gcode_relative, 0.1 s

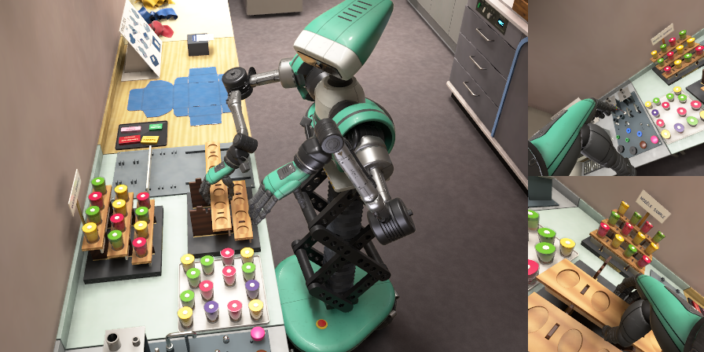R 432 14 108, -1 7 -100, 100 -4 -1, 55, tips 15 11 124, 21 82 125, 4 81 125, -12 80 122, -28 88 109. L 345 488 466, 0 0 -100, -100 0 0, 96, tips 15 12 123, 21 -106 124, 4 -106 125, -13 -107 122, -28 -104 102. Base. Camera 564 1362 1297, -16 -76 -63, -97 23 -2

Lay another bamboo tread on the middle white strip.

T1 G91 G1 X0.3 Y-0.1 Z-2.1 A0.0 B0.0 C0.0 S40.4
